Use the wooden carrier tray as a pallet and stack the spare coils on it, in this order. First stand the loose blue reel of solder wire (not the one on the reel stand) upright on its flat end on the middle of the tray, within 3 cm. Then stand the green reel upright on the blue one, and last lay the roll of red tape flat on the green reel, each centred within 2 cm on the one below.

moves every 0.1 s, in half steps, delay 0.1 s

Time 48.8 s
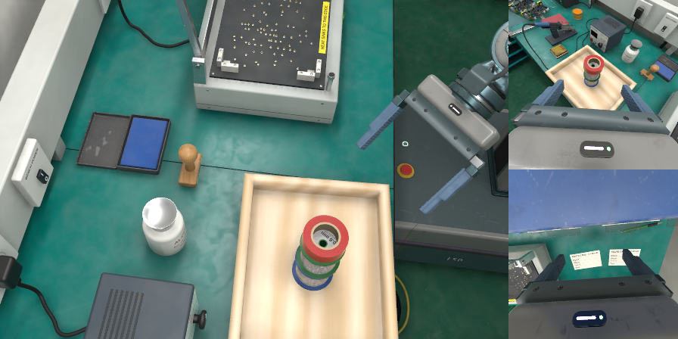C560 R494661522500600500513500599110e578639511 L552656333437562453441500580110e651629296

hold
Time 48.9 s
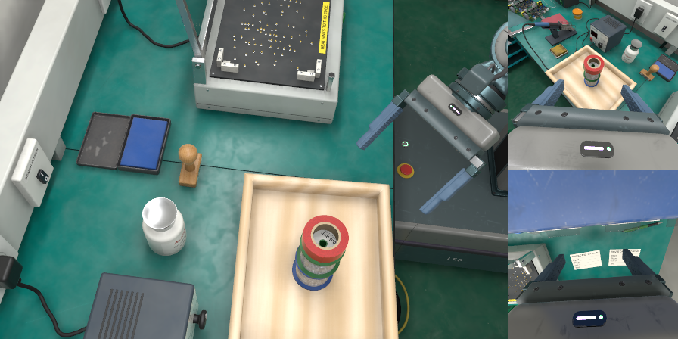C560 R494661522500600500513500599110e578639511 L552656333437562453441500580110e651629296

done
